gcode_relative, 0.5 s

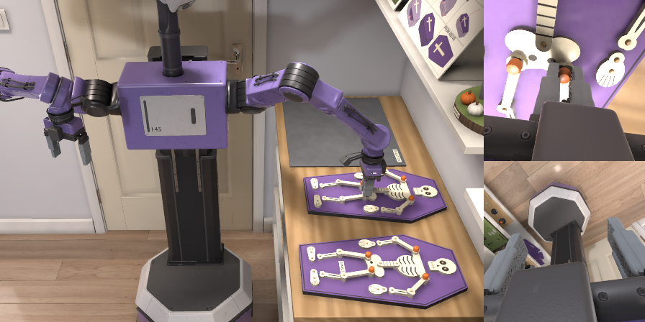R 343 -268 286, 0 0 -100, -38 -93 0, 94. L 223 618 49, 0 0 -100, 100 0 0, 14. Base. Camera 1558 216 1146, -81 0 -59, 0 100 -1

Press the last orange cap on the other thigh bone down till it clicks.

T2 G91 G1 X0.0 Y0.0 Z0.8 A0.0 B0.0 C0.0 S29.4
